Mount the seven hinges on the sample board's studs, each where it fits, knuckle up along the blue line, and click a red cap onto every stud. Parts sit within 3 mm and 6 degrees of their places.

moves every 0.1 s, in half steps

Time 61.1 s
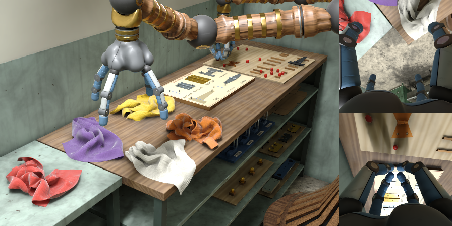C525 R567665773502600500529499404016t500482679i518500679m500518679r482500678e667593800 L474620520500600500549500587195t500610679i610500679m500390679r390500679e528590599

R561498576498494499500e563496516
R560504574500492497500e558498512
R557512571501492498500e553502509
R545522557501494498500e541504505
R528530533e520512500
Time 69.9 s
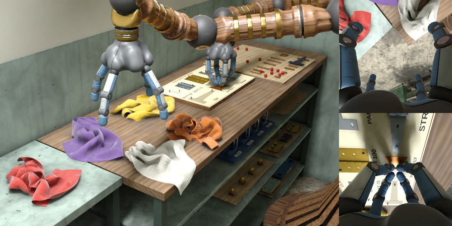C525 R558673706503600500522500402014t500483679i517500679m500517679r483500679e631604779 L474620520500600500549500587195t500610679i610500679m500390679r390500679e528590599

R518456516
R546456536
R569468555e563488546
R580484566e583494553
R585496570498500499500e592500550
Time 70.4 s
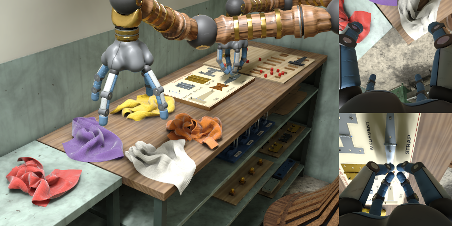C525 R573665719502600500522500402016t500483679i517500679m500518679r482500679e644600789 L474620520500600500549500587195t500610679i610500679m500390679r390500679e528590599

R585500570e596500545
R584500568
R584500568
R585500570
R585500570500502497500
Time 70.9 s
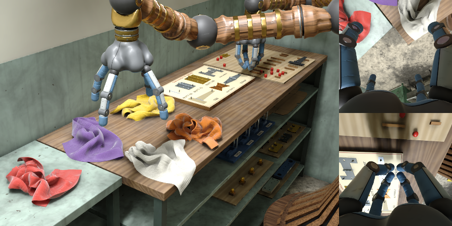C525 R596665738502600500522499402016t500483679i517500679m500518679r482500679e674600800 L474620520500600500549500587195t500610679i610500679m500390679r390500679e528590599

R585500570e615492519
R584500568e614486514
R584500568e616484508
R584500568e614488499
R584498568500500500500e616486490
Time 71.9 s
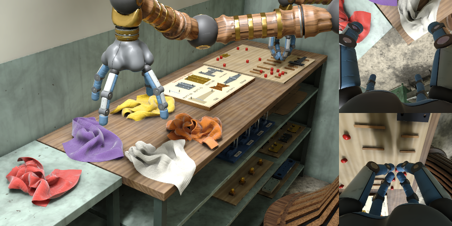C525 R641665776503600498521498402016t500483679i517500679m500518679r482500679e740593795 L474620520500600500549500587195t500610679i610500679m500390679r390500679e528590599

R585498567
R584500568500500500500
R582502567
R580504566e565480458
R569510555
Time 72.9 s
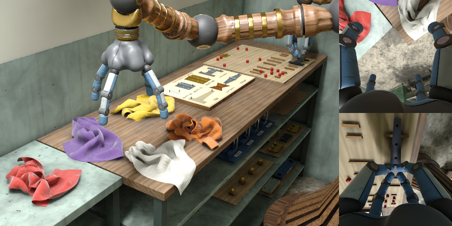C525 R668669798503600498521497402016t500483679i517500679m500518679r482500679e768589779 L474620520500600500549500587195t500610679i610500679m500390679r390500679e528590599

hold
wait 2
R500500497
hold
hold
R502498497
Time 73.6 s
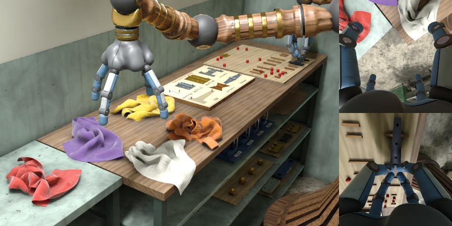C525 R668669798503600498521498402016t500483679i517500679m500518679r482500679e768589779 L474620520500600500549500587195t500610679i610500679m500390679r390500679e528590599

hold
R501500498
R501512498500502500500
R501524498
R501524498
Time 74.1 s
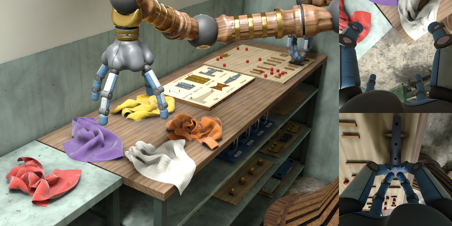C525 R668672798503600498520497402016t500483679i517500679m500518679r482500679e768591779 L474620520500600500549500587195t500610679i610500679m500390679r390500679e528590599

R503518500
R502516497
R502514497
hold
hold
Rt500502500i497500500m500497500r502500500
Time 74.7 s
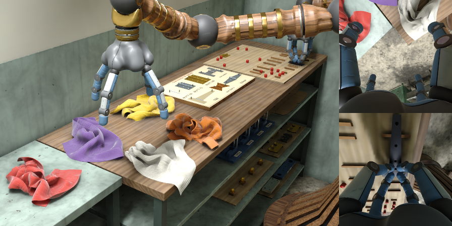C525 R668676797503600498520498402015t500483679i517500679m500518679r482500679e768593778 L474620520500600500549500587195t500610679i610500679m500390679r390500679e528590599

Rt500505500i495500500m500495500r505500500
Rm500495500
Rt500504500i495500500m500494500r505500500
Rt500505500i495500500m500494500r505500500
Ri494500500m500494500r505500500
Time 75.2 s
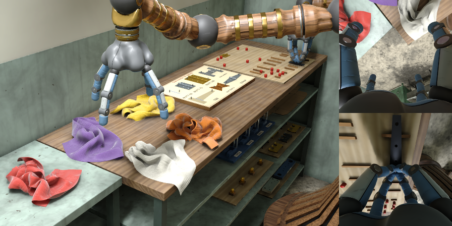C525 R668675797503600498520498402004t500488680i512500680m500512680r488500680e768593778 L474620520500600500549500587195t500610679i610500679m500390679r390500679e528590599

R501502498t500506500i498500499m500498499r506500500
Rt500503498i495500497m500495497r503500498
Rt500506496i491500494m500491494r507500495
Rt500506495i489499494m500488494r509500494
Rm500489494r509500495
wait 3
R501500498
hold
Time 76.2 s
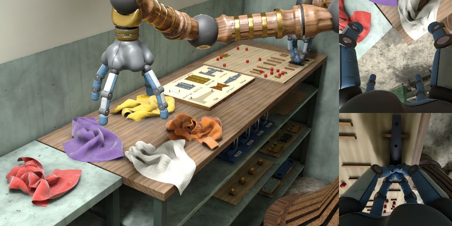C525 R668675797503600498520498402002t500489679i512500680m500511680r489500679e768593778 L474620520500600500549500587195t500610679i610500679m500390679r390500679e528590599

R500496500
R500490500
R501484498t500505498i492500496m500492496r507500496
R501486498
hold
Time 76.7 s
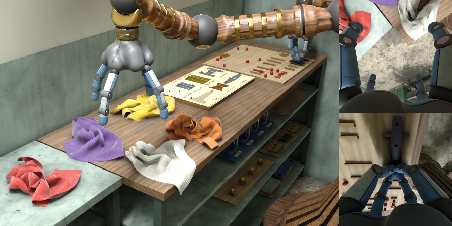C525 R668673797503600498520498402002t500489680i512500680m500511680r488500680e768592778 L474620520500600500549500587195t500610679i610500679m500390679r390500679e528590599

Rt500505497i491500495m500491495
Rt500506497i490500495m500490495r508500496
R501494496t500506496i489500494m500490494r509500495
R494472491
R484454481
R458458459
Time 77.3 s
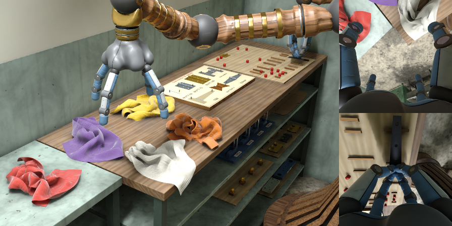C525 R665667794503600498520498402003t500489679i512500680m499511680r488500680e767589779 L474620520500600500549500587195t500610679i610500679m500390679r390500679e528590599

R434474434e439496547
R423488426503500500500
R421496425
R421500422
R423498422
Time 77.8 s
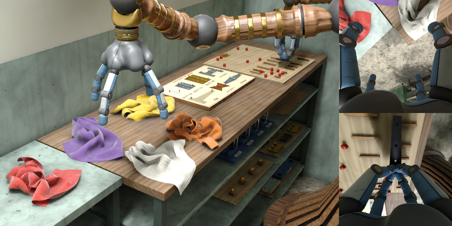C525 R644665774503600500520499402003t500489679i512500680m499511680r488500680e747592792 L474620520500600500549500587195t500610679i610500679m500390679r390500679e528591599

R422498423500498500500
R422498423
R422500423500500500500
R422500423502500501500
R421498425
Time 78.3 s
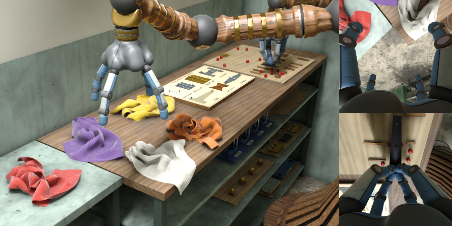C525 R622665754504600501520500402003t500489679i512500680m499511680r488500680e715598802 L474620520500600500549500587195t500610679i610500679m500390679r390500679e528591599

R422498423e364510507
R422498423500500500500e366510501
R422498423e368514491
R422498423
R423498426502500501500
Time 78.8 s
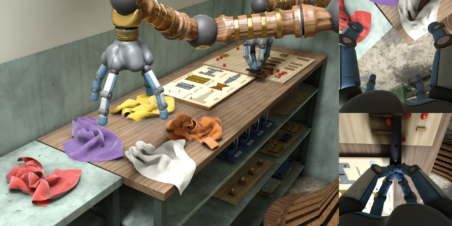C525 R600665733505600502520501402003t500489679i512500680m499511680r488500680e678601801 L474620520500600500549500587195t500610679i610500679m500390679r390500679e528590599

R424500425
R424498425
R423498426
R423498426502498501500e389494451
R423498426
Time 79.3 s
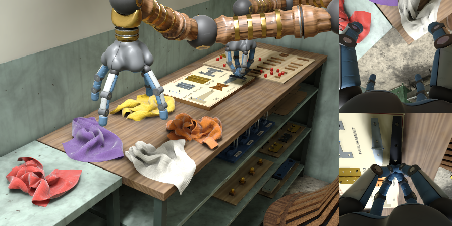C525 R578665712505600503521502402003t500489679i512500680m499511680r488500680e646602789 L474620520500600500549500587195t500610679i610500679m500390679r390500679e528591599

R423498426
R424498425500500503500
R423498426e412494431
R423498426500500503500e416488429
R423498426e423490426
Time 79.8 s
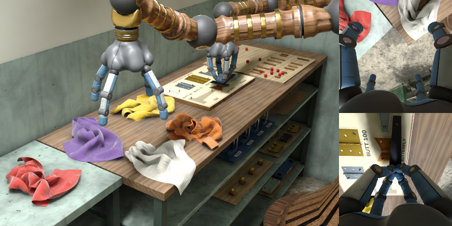C525 R556665691505600504521503402003t500489679i512500680m499511680r488500680e620600771 L474620520500600500549500587195t500610679i610500679m500390679r390500679e528591599

R424498427500500503500e428490423
R423498429
R425504430502500501500
R430512434
R451524455
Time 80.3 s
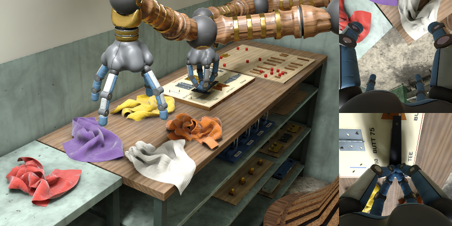C525 R535667671506600505521504402003t500489679i512500680m499511680r488500680e602598747 L474621520500600500549500587195t500610679i610500679m500390679r390500679e528591599

R475532480e485508467
R492522497
R500506503
hold
hold
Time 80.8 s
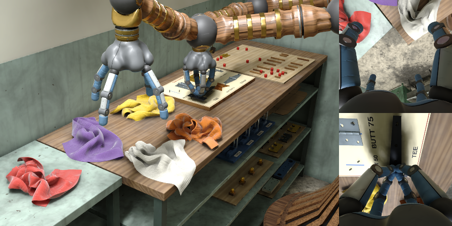C525 R533671670505600505521504402003t500489679i512500680m499511680r488500680e600600744 L474620520500600500549500587195t500610679i610500679m500390679r390500679e528590600

hold
hold
hold
R503496502
hold
R503498502
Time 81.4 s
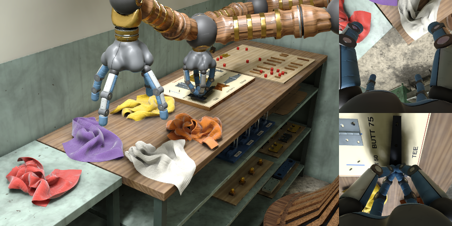C525 R533671670505600505521504402003t500489679i512500680m499511680r488500680e600600744 L474620520500600500549500587195t500610679i610500679m500390679r390500679e528590599

hold
hold
R503502500498498503500
R504508501496498505500
R503510502
R503510502
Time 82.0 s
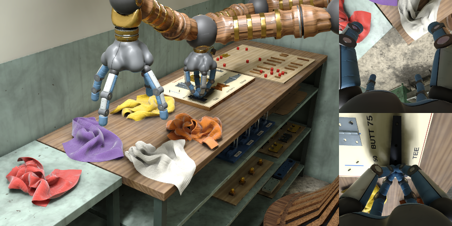C525 R533673670503600504522503402003t500489679i512500680m499511680r488500680e601601745 L474620520500600500549500587195t500610679i610500679m500390679r390500679e528590599

R503510500
R503508500
R503504500
R503500502
hold
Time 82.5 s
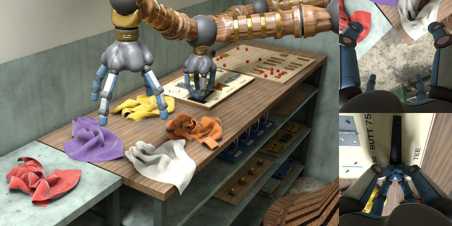C525 R533675670503600504522503402003t500489679i512500680m499511680r488500680e601602745 L474620520500600500549500587195t500610679i610500679m500390679r390500679e528590599

hold
Ri490500495m501490495
Rt500504498i493500496m501493496r506500496
Rt500499499i500500498m501500498r500500498
Rt500495500i504500499m501505499r496500499
Ri504500499r496500500
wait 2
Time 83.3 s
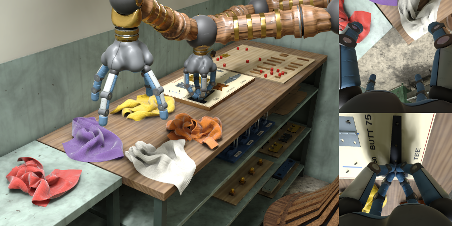C525 R533675670503600504522503402012t500484679i515500679m500516679r485499679e601602745 L474620520500600500549500587195t500610679i610500679m500390679r390500679e528590599

hold
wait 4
R503494500t500498500i502500500m500502500r498501500
R503476502
R504458508500502500500
R512452534499510502500r499500500
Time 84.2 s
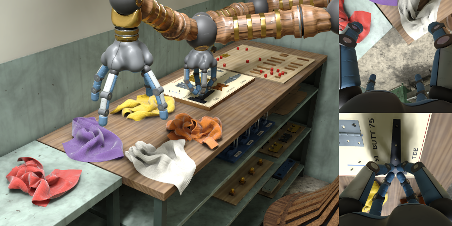C525 R534669671503600503520503402016t500482679i517500679m500518679r483500679e601601746 L474620520500600500549500587195t500610679i610500679m500390679r390500679e528590599

R521456563499518502500e525486550
R526474586500526500500e539490565
R530490598500530500500e548502567
R532498602500530500500e555512567
R532500602500530500500e557510564
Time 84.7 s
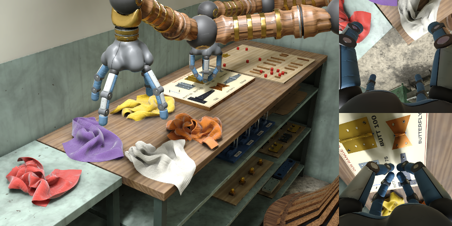C525 R541665696502600502495502400016t500482679i518500679m500518679r482500679e614600764 L474620520500600500549500587195t500610679i610500679m500390679r390500679e528590599

R532500602500532500500
R532498602502532501500
R532498602502530501500
R531498604500530500500e562506548
R531500604500530500500e561500545
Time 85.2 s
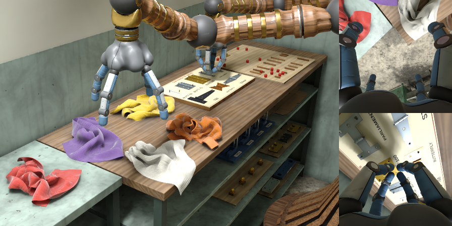C525 R549665724501600502466502406016t500482679i518500679m500518679r482500679e632603781 L474620520500600500549500587195t500610679i610500679m500390679r390500679e528590599

R532500602500530500500e559500541
R532498602500532500500
R532498602502532501500
R532498602502530501500
R532498602500530500500e556500526
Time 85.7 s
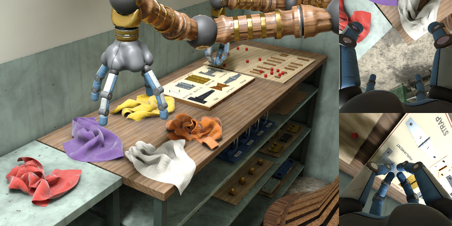C525 R557665752501600501440501420016t500482679i518500679m500518679r482500679e651604791 L474620520500600500549500587195t500610679i610500679m500390679r390500679e528590599

R531498604500530500500e552496523
R532498602502530501500e547498520
R532500602502532501500e547500517
R532498602500532500500e544498515
R532498602500530500500e541498512
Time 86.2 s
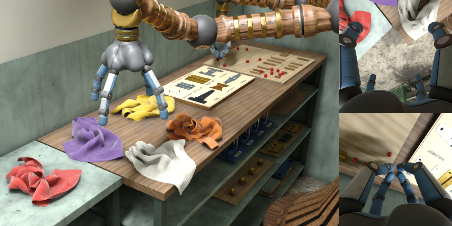C525 R565665781501600500419501441016t500482679i518500679m500518679r482500679e666604797 L474620520500600500549500587195t500610679i610500679m500390679r390500679e528590599

R532500602502530501500e536496512
R532498602502530501500
R532498602502530501500
R530498601502532501500
R530500601500532500500e516492505
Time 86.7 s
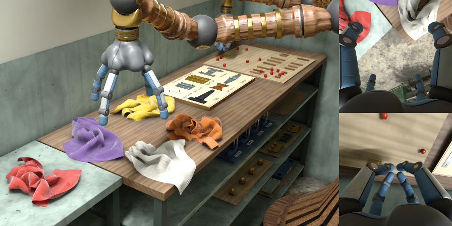C525 R573665809500600500405500468016t500482679i518500679m500518679r482500679e676603800 L474620520500600500549500587195t500610679i610500679m500390679r390500679e528590599

R529504596500532500500e512492504
R528512584502530501500e509500501
R519524559502518501500e501508498
R511530533502506501500e495510496
R505520511
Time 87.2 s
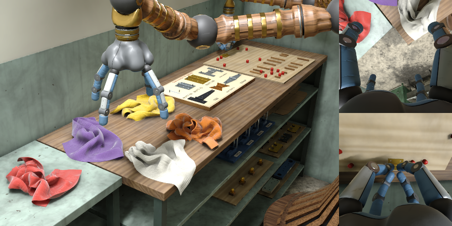C525 R578670826500600499401500485016t500482679i518500679m500518679r482500679e679604800 L474620520500600500549500587195t500610679i610500679m500390679r390500679e528590599

hold
R501498498
hold
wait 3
R502498497
hold
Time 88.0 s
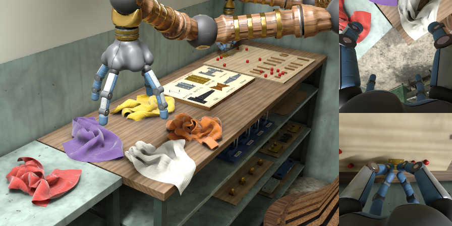C525 R578671826500600500401500485016t500482679i518500679m500518679r482500679e680604800 L474620520500600500549500587195t500610679i610500679m500390679r390500679e528590599

R501498498
hold
hold
R500514500
R500526500
R498528499
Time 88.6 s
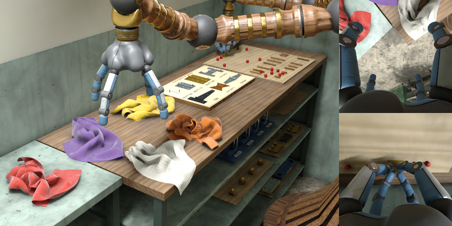C525 R577674826500600500401500485016t500482679i518500679m500518679r482500679e679605800 L474620520500600500549500587195t500610679i610500679m500390679r390500679e528590599

R501520498500502500500
R503516500
R503514500
hold
hold
Rt500503500i497500500m500497500r503500500
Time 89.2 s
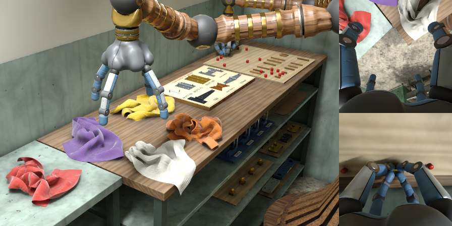C525 R577678826500600500401500486015t500483679i518500679m500518679r483500679e679608799 L474620520500600500549500587195t500610679i610500679m500390679r390500679e528590599

Rt500505500i495500500m500495500r505500500
Rt500505500
Rt500505500i495500500m500495500r505500500
Rt500505500i495500500m500495500r505500500
Rt500505500i495500500m500494500r505500500
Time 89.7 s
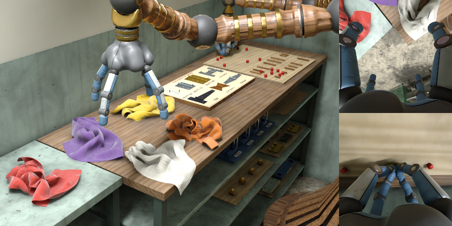C525 R577677826500600500401500486005t500488680i513500680m500513680r488500680e679608799 L474620520500600500549500587195t500610679i610500679m500390679r390500679e528590599

Rt500506499i493500499m500493499r502500499
Rt500504497i495500497m500495497r505500497
Rt500507495i491500494m500491494r509500494
Rr510500494
hold
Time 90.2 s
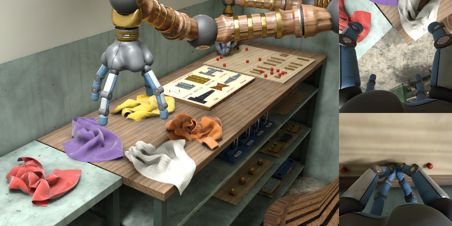C525 R577677826500600500401500485002t500490679i512500680m500512680r489500679e679608799 L474620520500600500549500587195t500610679i610500679m500390679r390500679e528590599

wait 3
R503502500
hold
R503500500
R503492500
R503484500
hold
hold
